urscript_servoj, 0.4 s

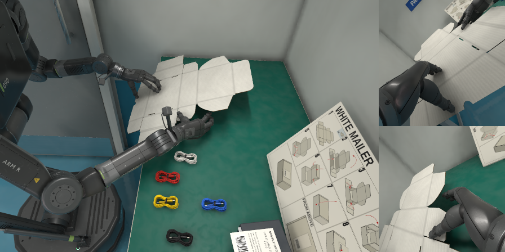R joints 40 16 -44 70 65 -16 48, 626 23 863, 18 93 -31, 98 -19 0, 96, tips 15 -12 123, 21 104 125, 4 107 125, -12 107 122, -28 104 102. L joints -10 25 0 117 29 -37 -6, 446 251 798, 47 -9 -88, -84 25 -47, 96, tips 15 12 123, 21 -102 125, 4 -107 125, -13 -107 122, -28 -104 102. Torso joints 291. Base. Camera 487 -681 1533, 12 69 -71, 99 -13 4
servoj([0.6909, 0.2731, -0.7736, 1.2196, 1.1308, -0.2839, 0.8426]) # right
rq_move(0) # right
set_thumb([0.015, -0.012, 0.123]) # right
set_index([0.021, 0.104, 0.125]) # right
set_middle([0.004, 0.107, 0.125]) # right
set_ring([-0.012, 0.107, 0.122]) # right
set_little([-0.028, 0.104, 0.102]) # right
servoj([-0.1806, 0.4411, -0.0073, 2.0465, 0.5016, -0.6377, -0.1123]) # left
rq_move(0) # left
set_thumb([0.015, 0.012, 0.123]) # left
set_index([0.021, -0.102, 0.125]) # left
set_middle([0.004, -0.107, 0.125]) # left
set_ring([-0.013, -0.107, 0.122]) # left
set_little([-0.028, -0.104, 0.102]) # left
set_torso([0.291])
set_base([0.000, 0.000, 0.0000])

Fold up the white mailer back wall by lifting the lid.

servoj([0.7406, 0.2349, -0.8215, 1.1561, 1.2022, -0.2809, 0.7879]) # right
set_index([0.021, 0.106, 0.124]) # right
set_ring([-0.013, 0.107, 0.122]) # right
servoj([-0.0451, 0.4577, -0.0299, 2.0661, 0.4911, -0.9775, -0.0341]) # left
set_index([0.021, -0.106, 0.124]) # left
set_middle([0.004, -0.105, 0.126]) # left
set_base([0.000, 0.000, -0.0001])
